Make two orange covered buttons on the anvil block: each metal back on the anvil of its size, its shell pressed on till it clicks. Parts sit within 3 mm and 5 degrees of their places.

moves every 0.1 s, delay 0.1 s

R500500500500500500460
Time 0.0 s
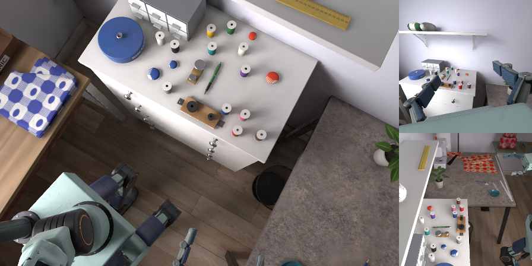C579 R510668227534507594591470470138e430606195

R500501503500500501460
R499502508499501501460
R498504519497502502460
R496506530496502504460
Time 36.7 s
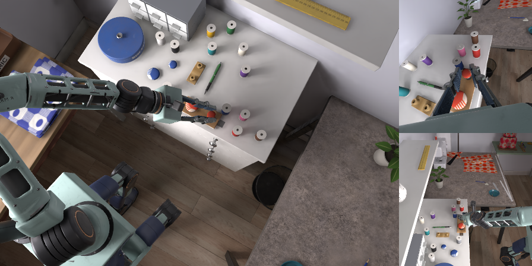C579 R504736311579561498498500400027e386635291

R500507500
R500507500
R501509501
R501511501
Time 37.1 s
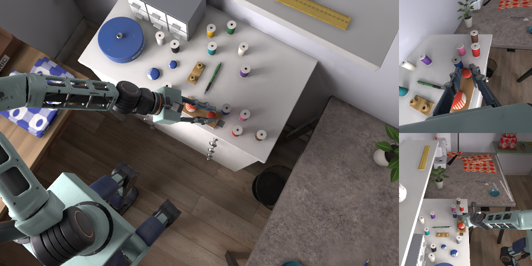C579 R504737311580560498498500400027e385638293

R501513501501500502500
R501501501500500501500
hold
hold
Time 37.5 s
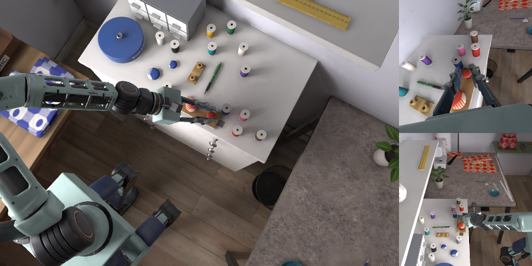C579 R504737311581559498497500400027e384638293

hold
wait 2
R500500500
hold
hold
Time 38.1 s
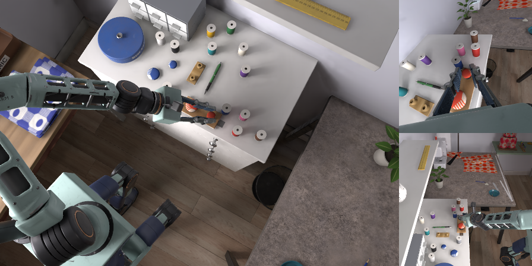C579 R504737311580560498497500400027e385637293

hold
R500500500500500500511
hold
hold
hold
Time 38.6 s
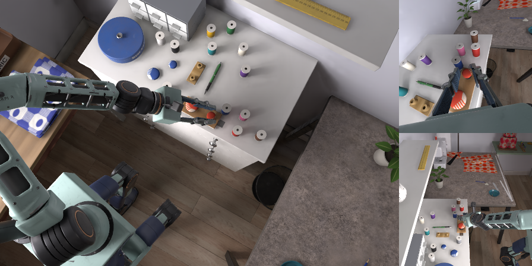C579 R504737311580560498497500400038e385637293

hold
R501496500
R501490500501500501500
R500479500
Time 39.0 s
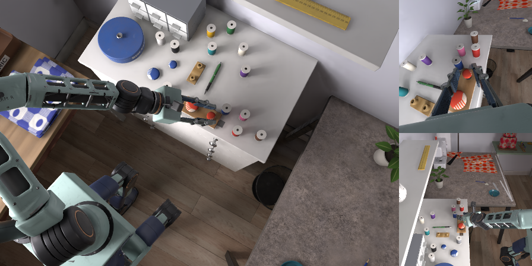C579 R504736311580560498497500400038e385636292

R498470499500500501540
R494466500500500500540
R491467500500500500540
R489472501499500500540
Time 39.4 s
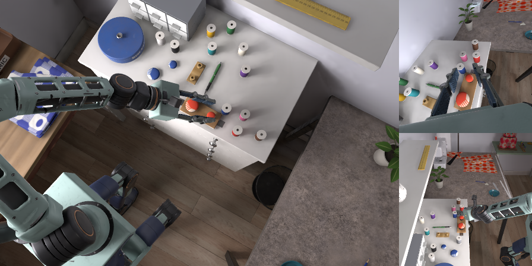C579 R502723311579561498497501400049e389623281

R490478500499500500535
R492486500
R495493500
R498497501
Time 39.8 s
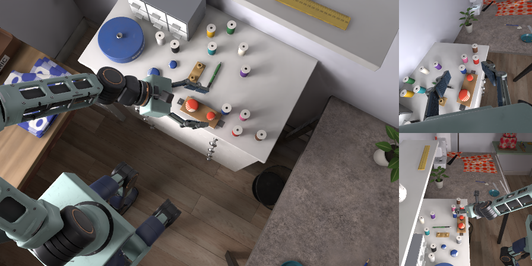C579 R498714311579561498498500400090e392615270

hold
hold
hold
hold
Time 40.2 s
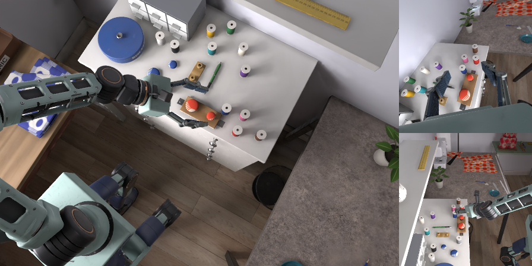C579 R498714311579561498497500400090e392614269

hold
hold
hold
hold
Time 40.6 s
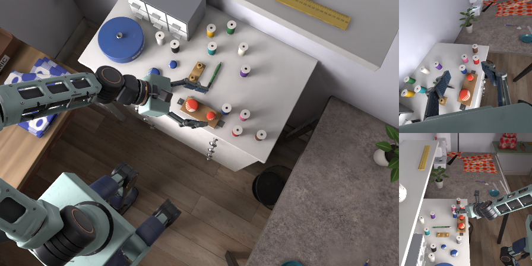C579 R498714312579561498497500400090e392614269

hold
hold
hold
hold
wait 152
done
